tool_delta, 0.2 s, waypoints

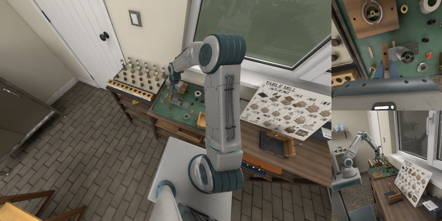R 58 652 532, 1 100 0, 85 -1 -52, 13. Base. Camera 754, 0 87 50, 100 0 0

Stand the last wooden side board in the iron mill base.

R501545450500500501487 B500500499
